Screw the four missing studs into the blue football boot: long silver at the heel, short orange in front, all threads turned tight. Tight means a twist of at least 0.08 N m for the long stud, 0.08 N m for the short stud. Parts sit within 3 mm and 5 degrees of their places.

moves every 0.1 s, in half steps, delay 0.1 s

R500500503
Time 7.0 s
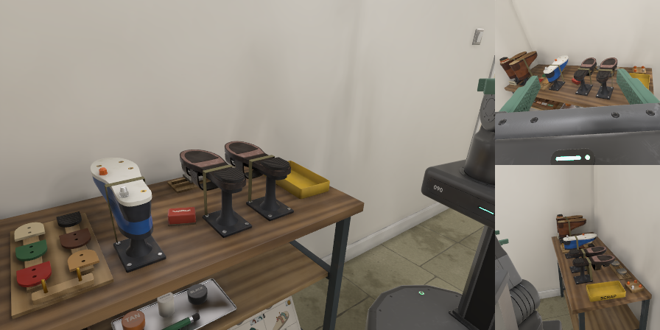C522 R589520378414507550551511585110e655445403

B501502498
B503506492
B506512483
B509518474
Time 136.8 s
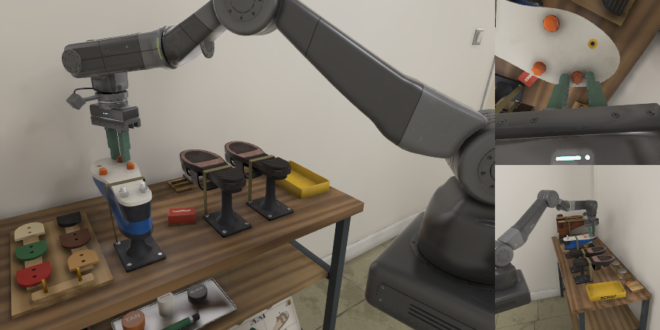C522 R424575438500600500404500528024e503491394

R503498500500390500500
R503498500500390500500
R503498500500390500500
R503498500500390500500
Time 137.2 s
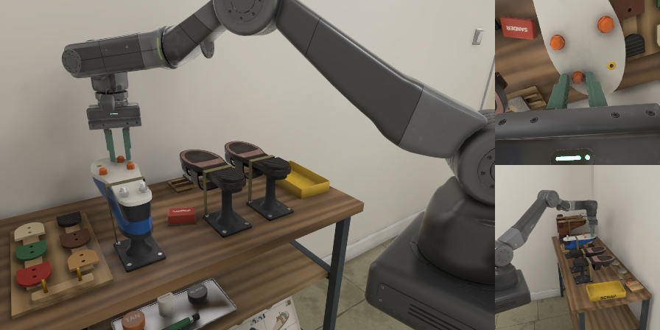C522 R424575438500600500415500448024e503491394

R503498500500392500500
R503498500500392500500
R503498500500390500500
R503498500500390500500
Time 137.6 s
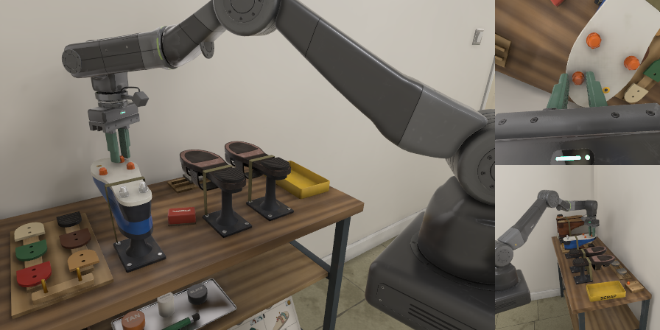C522 R424575438500600500481500402024e503491395

R503498500500390500500
R503498500500390500500
R503498500500390500500
R503498500500390500500
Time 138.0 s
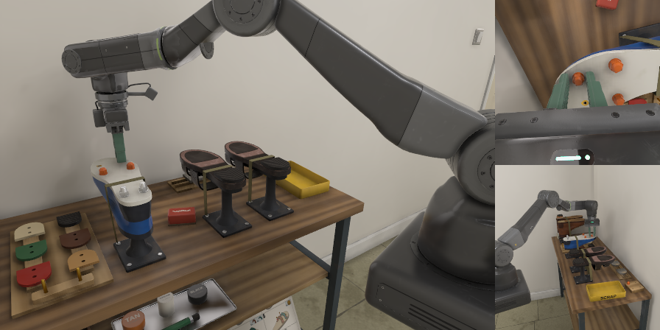C522 R424575438500600500560500420024e502491395

R504498499500390500500
R504498499500390500500
R501496499500390500500
R501496499500392500500
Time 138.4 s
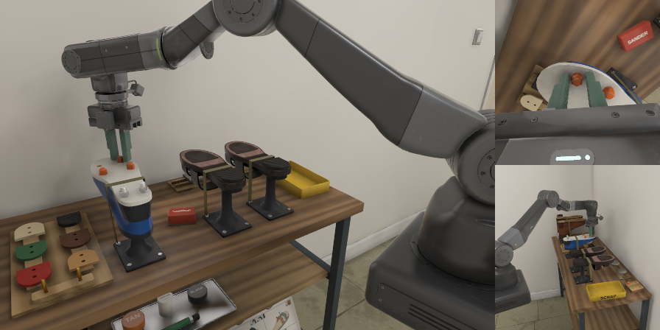C522 R424575438501600500600499491024e502491394

R503498500499402501500
R504498502499416501500
R504498502501450501500
hold
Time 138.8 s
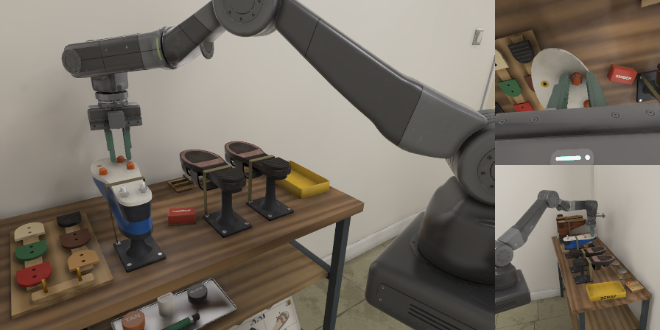C522 R425575438500600500587500549024e503491394

R501498499500498500500
R503498500500500500484
R503498500
hold
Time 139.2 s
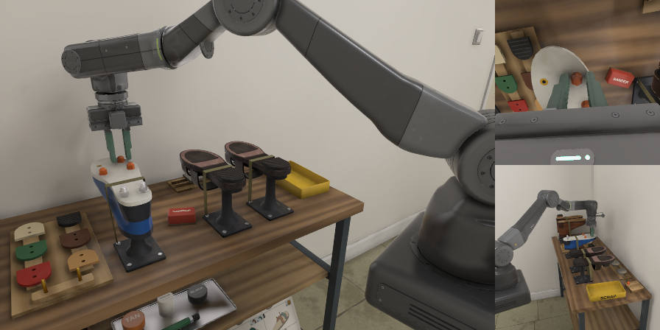C522 R424575438500600500587500549021e503491394

hold
hold
hold
hold
R504498502500500500504
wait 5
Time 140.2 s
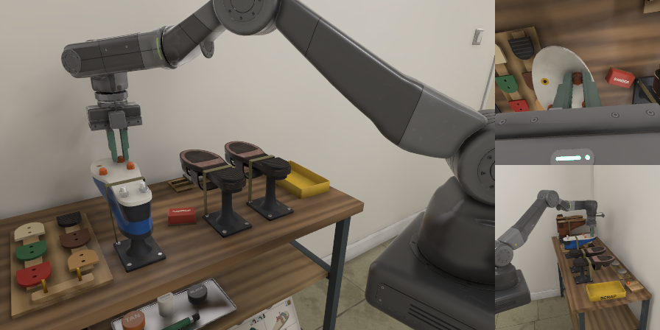C522 R424575438500600500587500550014e503490394

R504498502500532500500
R504498502500566500500
R504498502500590500500
R504498502500604500500
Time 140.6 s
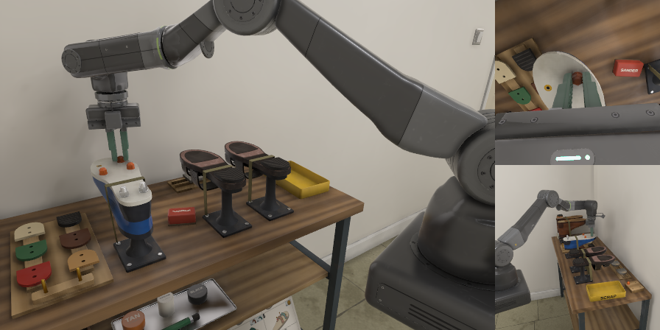C522 R424575438500600500600500510014e503490394

R504498502500610500500
R504498502500610500500
R503498500500610500500
R503498500500612500500
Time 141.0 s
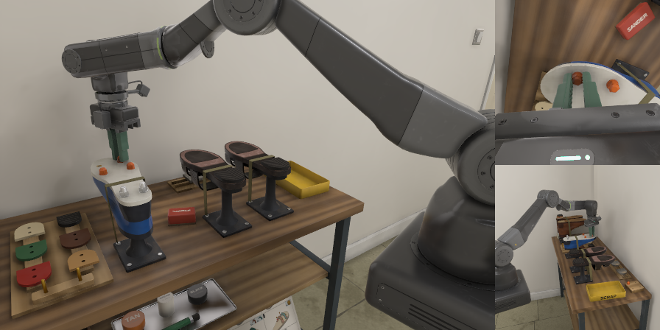C522 R424575438500600500575500434014e503490394

R503498500500612500500
R504498502500610500500
R504498502500610500500
R504498502500610500500
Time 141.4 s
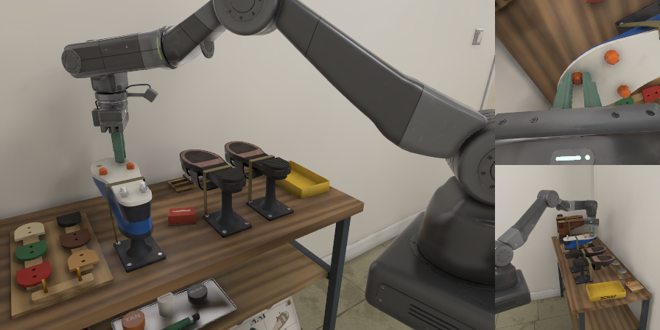C522 R424575438500600500500500400014e503490394

R504498502500610500500
R504498502500610500500
R503498503500610500500
R503498503500610500500
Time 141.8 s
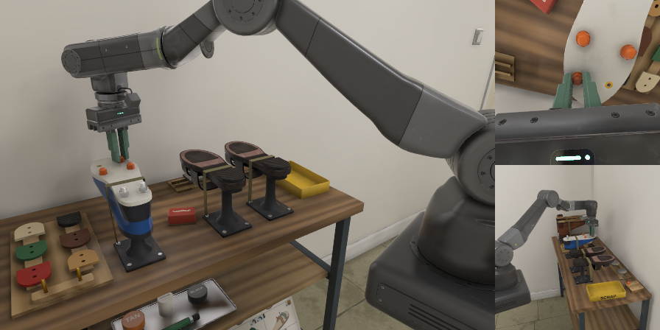C522 R424575438500600500426500433014e503491394

R503498503500610500500
R503498503500610500500
R504498502500610500500
R504498502500610500500
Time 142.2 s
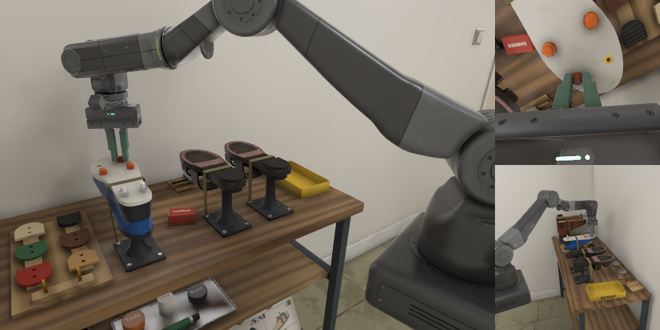C522 R424575438500600499400500510014e503491394

R504498502500610500500
R504498502501606499500
R504498502501590499500
R504498502500572500500
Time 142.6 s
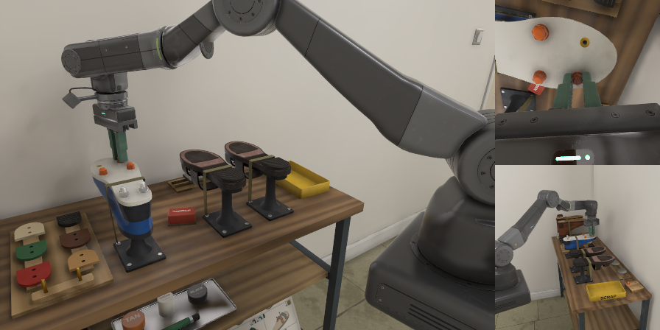C522 R424575438500600500435500576014e502491394

R504498502500558500500
R504498502500544500500
R503498500501526501500
R501498501
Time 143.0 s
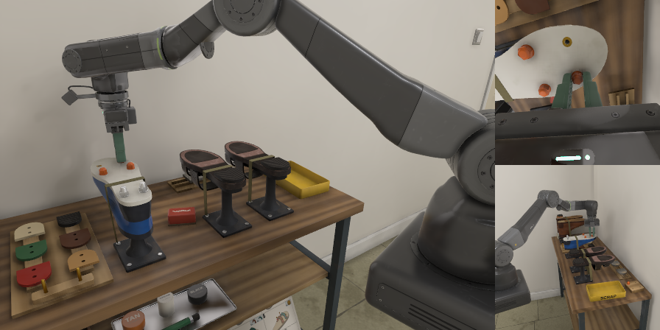C522 R425575438500600500463500593015e503490395

hold
hold
R503498500500500500500
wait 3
R503498500500500500510
R503498500500500500509
hold
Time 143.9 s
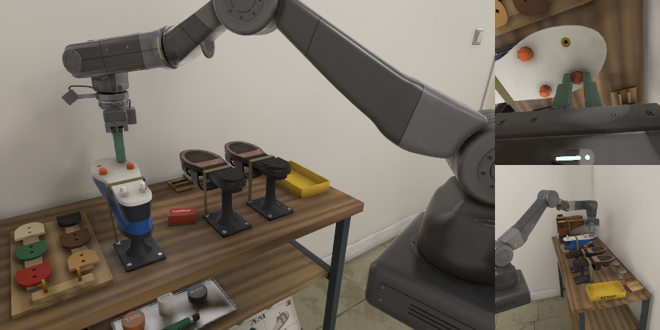C522 R425575438500600500463500593015e503490394

hold
R503494500500498500500
R503482500500490500500
R504464502500480500500
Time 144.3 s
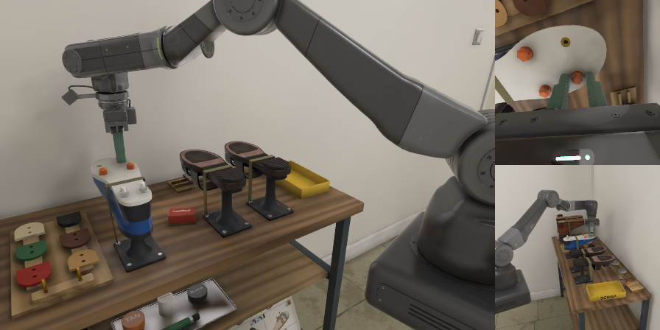C522 R424574438500600500462500592024e503490394

R508444506500470500500
R522440518501462501500
R548456540500460500500
R568476560500462500500
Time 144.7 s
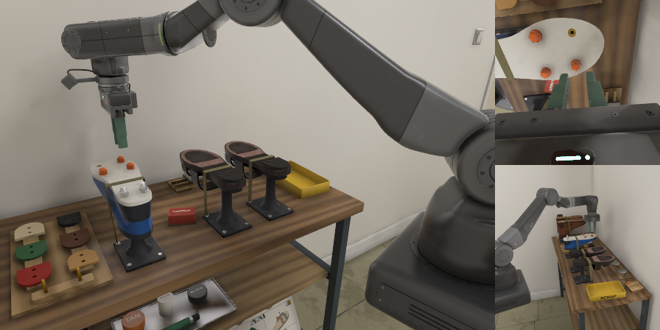C522 R428564441500600500440500580024e508484396

R576492568500462500500
R578496567500462500500
R578498567500462500500
R578498570500462500500
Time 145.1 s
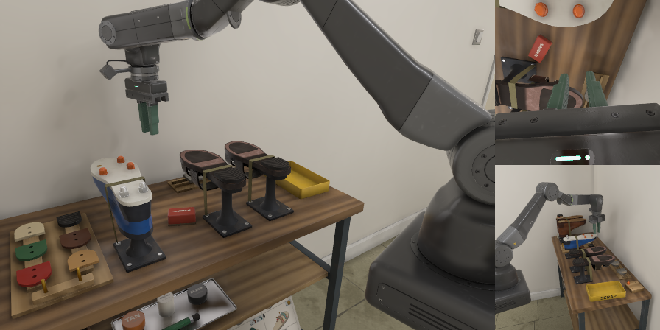C522 R444562456500600500420500560024e517476403

R578498570500462500500
R578498567500462500500
R578498567501462499500
R576498568501462499500
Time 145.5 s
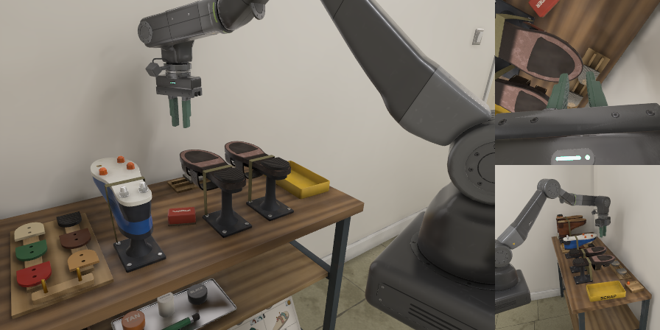C522 R461562471499600500406500534024e525472411

R576498568500462500500
R578498567500462500500
R578498567500462500500
R576498568501462499500
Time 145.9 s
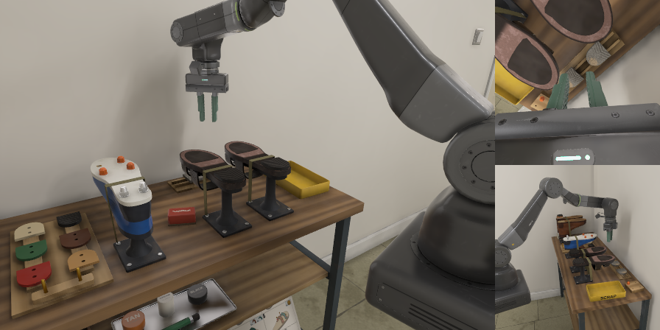C522 R477562486499600500400500506024e532471419

R576500568501460499500
R578500567500460500500
R578498567500462500500
R575498567501462499500
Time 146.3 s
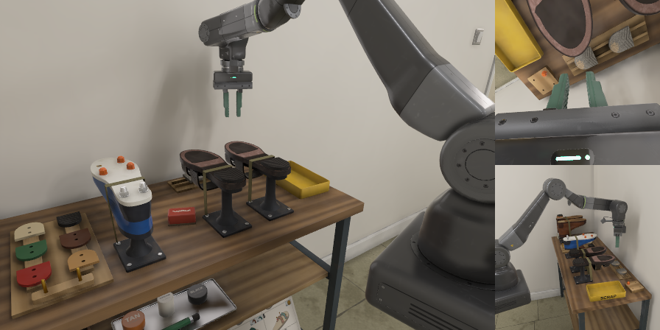C522 R494562502500600500403499476024e539473427

R575498567501462499500
R572506564500462500500
R566526557500462500500
R551550543500462500500
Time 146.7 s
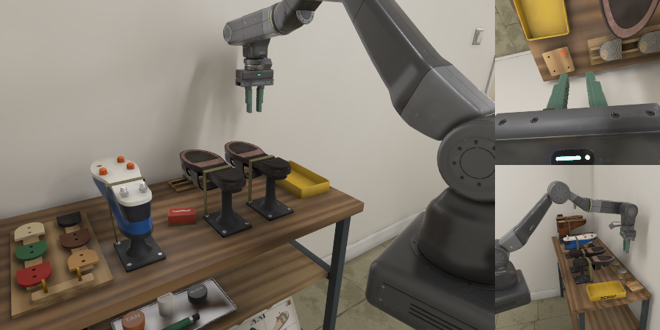C522 R510563516500600500414499449024e546477436

R525578521501462499500
R506592503503462500500
R499594496501462501500
R502584496500462500500
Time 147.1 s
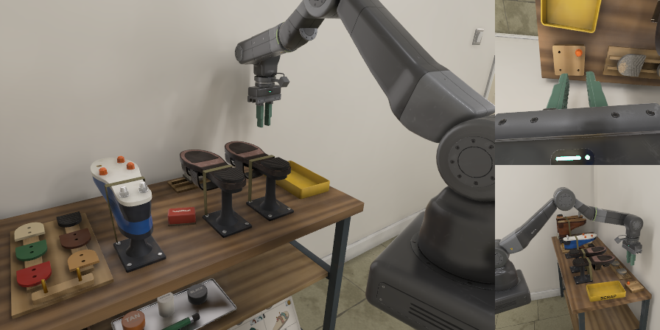C522 R515581521500600500432500426024e544485442

R500570497501462499500
R500552497501464499500
R500536497500474500500
R500520497501484501500
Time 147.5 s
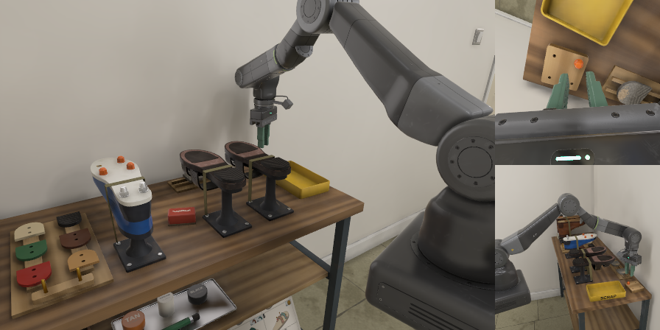C522 R515595521500600500455500411024e542491445

R500508497501492501500
hold
hold
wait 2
R497496497
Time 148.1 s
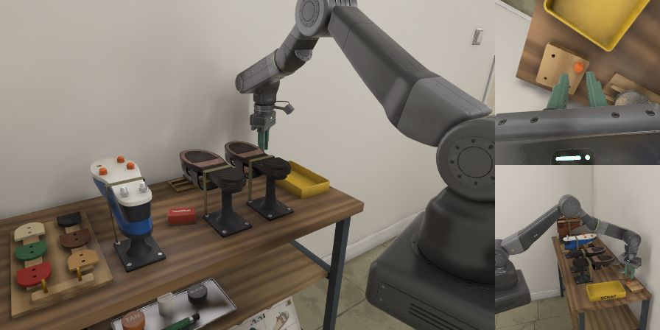C522 R515598521500600500460500408024e542492445

hold
hold
hold
R500508497
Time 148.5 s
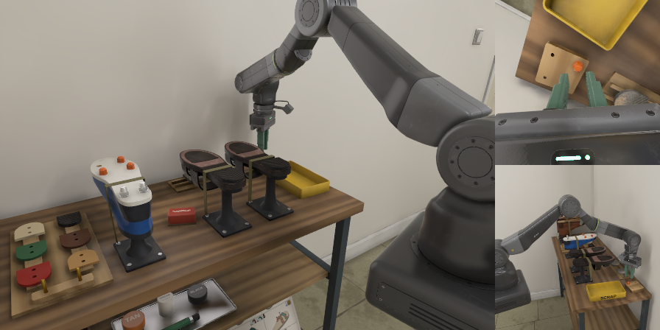C522 R515597521500600500460500408024e542492445

R500518497500498500500
R500530497500496500500
R500536497500496500500
R502534496
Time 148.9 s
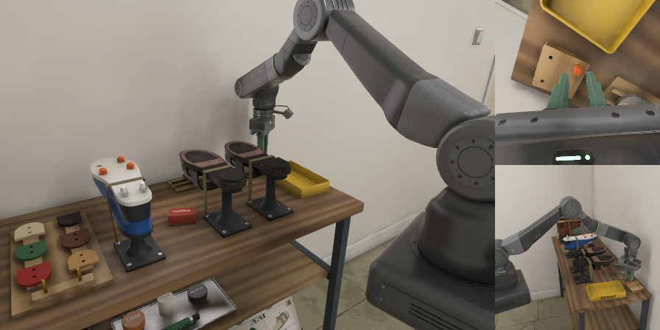C522 R515604520500600500462500408024e541495447

R501526499500498500500
R501516499
R500510497
R500504497
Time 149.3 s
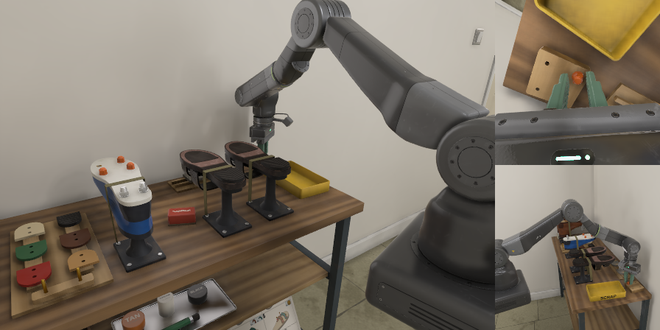C522 R515608520500600500463500407024e541498448

hold
hold
R501496499500500500484
hold
R499498499
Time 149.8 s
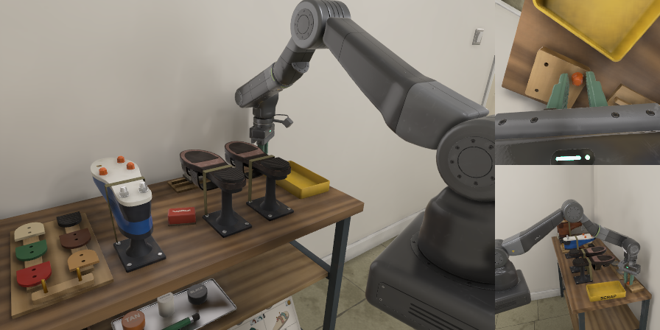C522 R515608520500600499463499407024e541498448

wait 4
R501498499500500500504
hold
hold
R500498497
hold
hold
hold
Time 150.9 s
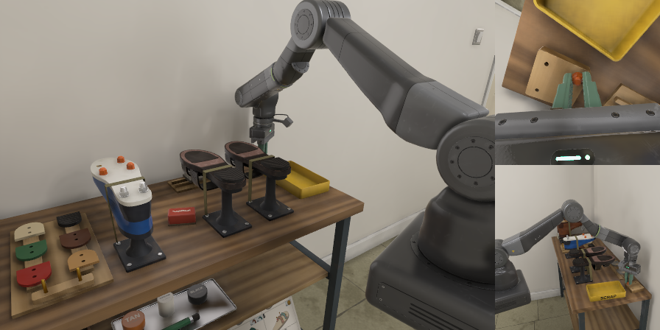C522 R515608520500600499463499407014e541498448

R500484497501490499500
R500466497501482499500
R500440497500474500500
R500420497499466501500
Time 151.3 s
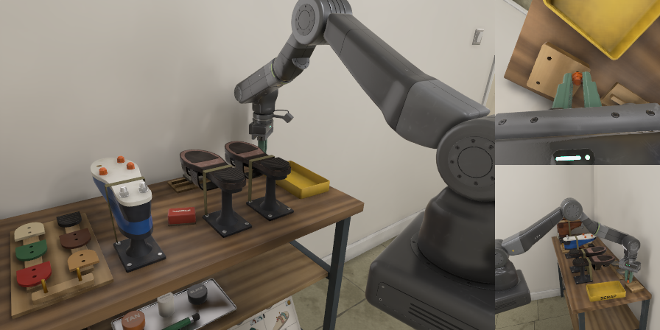C522 R515601520500600500474500403014e541494446

R497400497500464500500
R492392491500464500500
R481392479500464500500
R469400469500464500500
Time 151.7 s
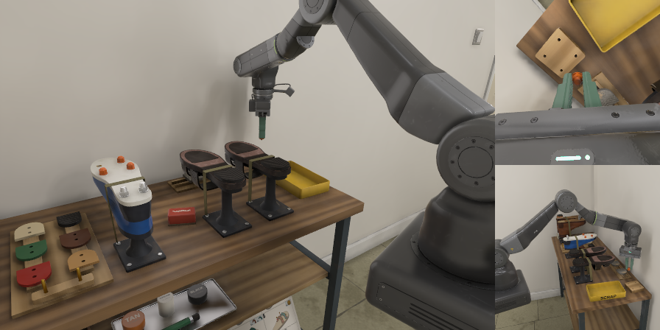C522 R513579518500600500502500400014e544482439

R451414455500464500500
R437430444500464500500
R428450433500464500500
R424468429500464500500
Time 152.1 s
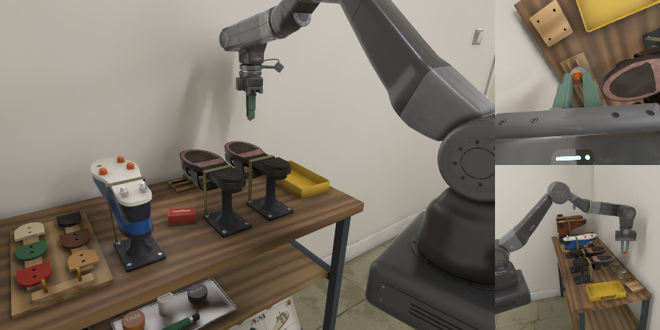C522 R500564507500600500529500404014e540474429

R420484427500464500500
R418494426500464500500
R417498424500464500500
R417498424499464501500
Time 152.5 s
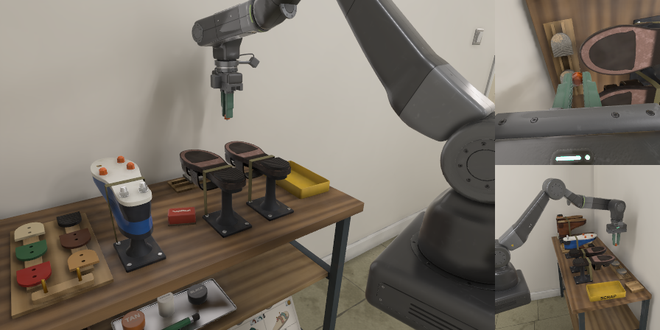C522 R481562491501600500555500416014e533472420

R418498426499464501500
R420498427500464500500
R420500424500464500500
R420500424499464501500
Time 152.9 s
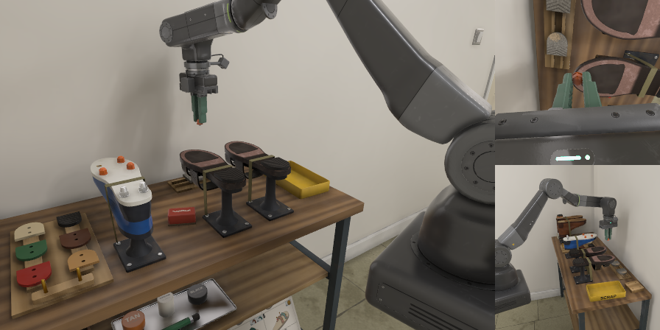C522 R463562475501600500576499435014e524474412

R418498426499464501500
R418498426500464500500
R420498424501464501500
R421500426500464503500
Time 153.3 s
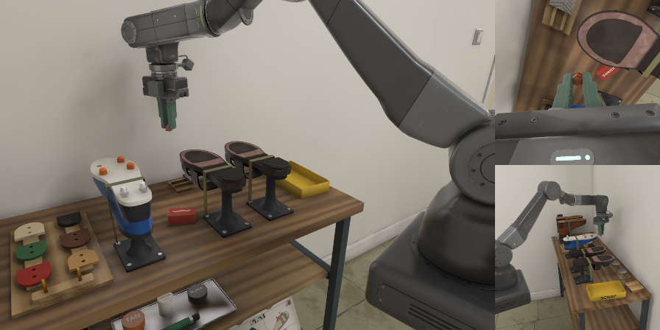C522 R445562458501600500591500458014e515478403

R420498427499464501500
R420500427500464500500
R421500429500464500500
R426500432499464501500
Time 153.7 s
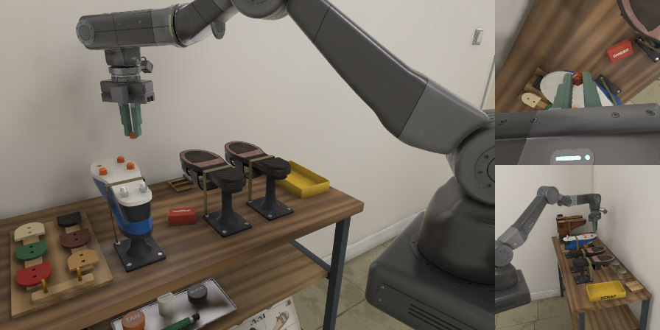C522 R426562442501600500599499485014e505487396

R439504442499464501500
R452506454500466500500
R469506469500472500500
R481508482500480503500
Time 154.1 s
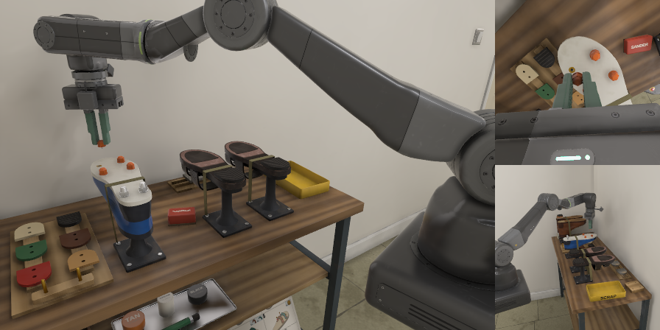C522 R415563432501600500600499510014e498498391

R493504493500490503500
hold
hold
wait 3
R506498503
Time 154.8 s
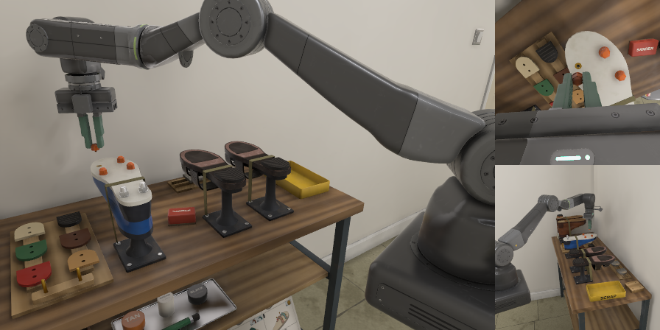C522 R413564431500600500599500514014e497498391

hold
hold
hold
R504506499
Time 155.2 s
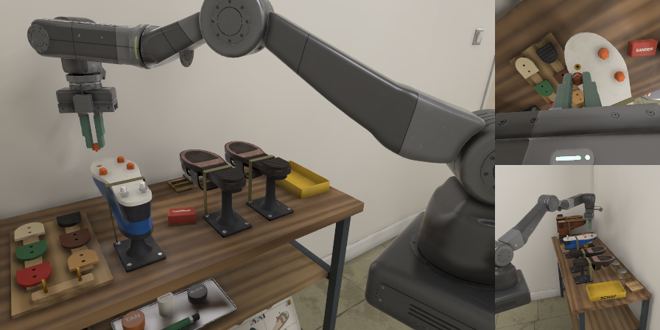C522 R414564431500600500599500514014e497498391

R504514499
R503520500
R501526501
R503524500
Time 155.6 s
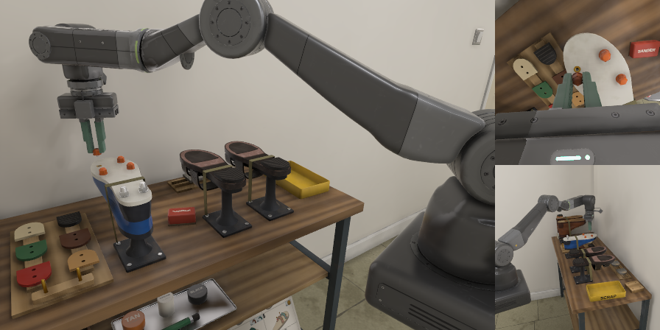C522 R414569431500600500599500514014e497499391

R503520500
R503514500
R503512500
R503506500
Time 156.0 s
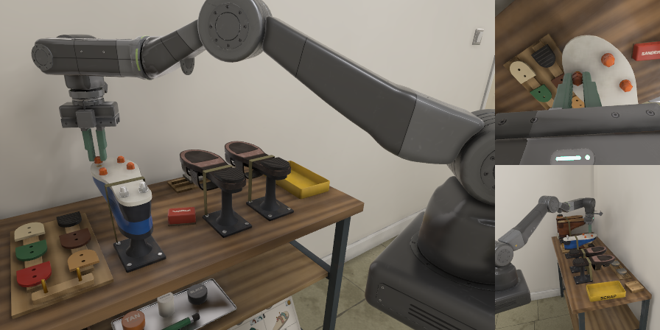C522 R414573431500600500599500514014e497500391

R503504500
R503502500
R504502499
hold
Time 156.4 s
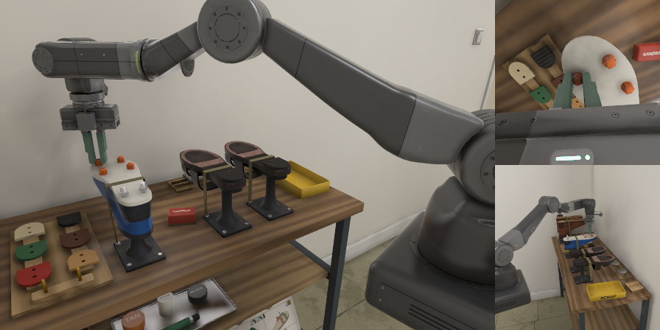C522 R414574431500600500599500514014e497500391

hold
R503500500500536500500
R504500499499572499500
R504500499500594500500
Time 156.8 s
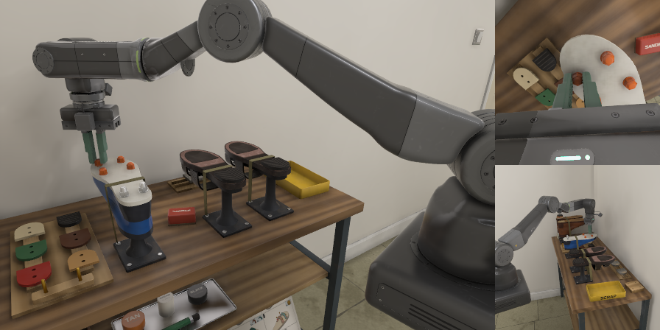C522 R414574431500600500599500487014e497500391

R503500500500604500500
R503500500500608500500
R503500500500610500500
R503500500500610500500
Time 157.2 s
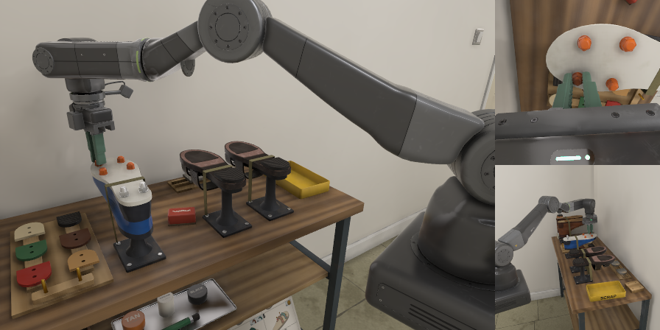C522 R414574431500600500559500420014e497500391

R503500500500610500500
R503500500500610500500
R503500500500610500500
R503500500500610500500
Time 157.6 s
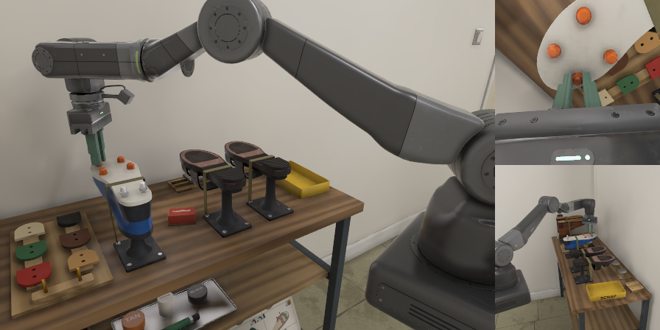C522 R414574431501600500480500402014e496501391

R501500501501610501500
R501500501501610501500
R501500501501610501500
R501500501500610500500
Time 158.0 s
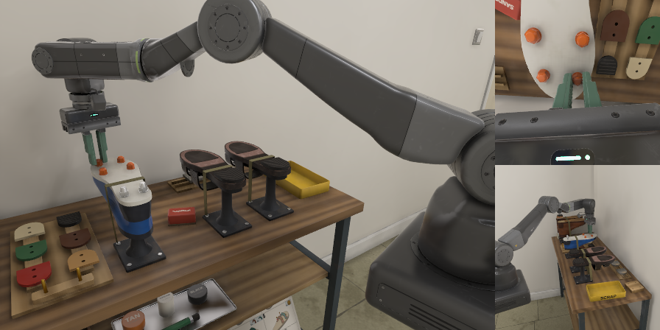C522 R414574430500600500414500449014e496500391

R501500501500610500500
R503498503501610501500
R503498503501610501500
R503498503501610501500
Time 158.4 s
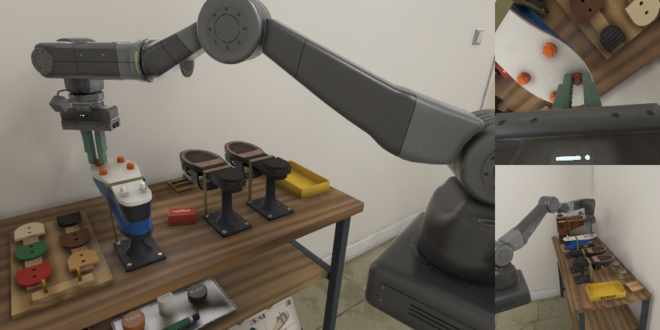C522 R414574430500600500404500529014e496501391

R503498503500610500500
R503498503500610500500
R503498503500608500500
R504498502501600501500
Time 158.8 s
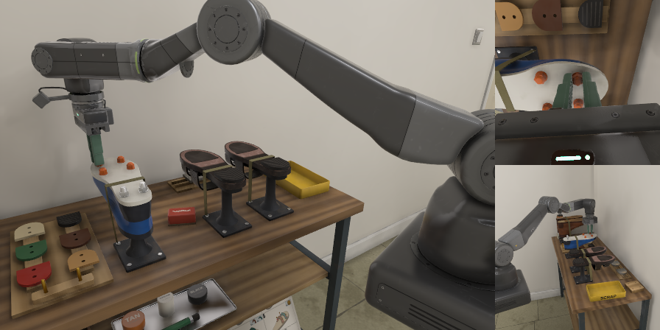C522 R414574431500600499457501590014e496501391

R504498502503584500510
R504498502501550499500
hold
R504498502500502500500
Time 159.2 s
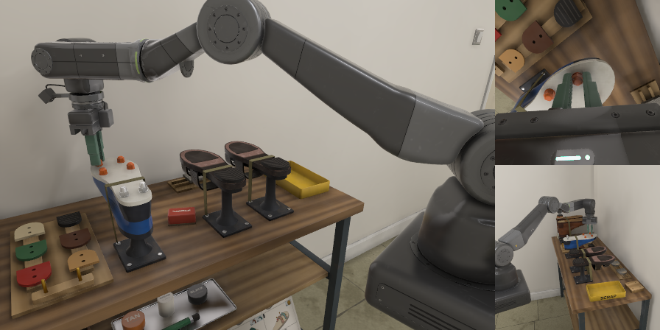C522 R414574431500600500496500600024e496501391

R503496500500494500500
R503496500500464500500
R503498500500430500500
R503498500500406500500
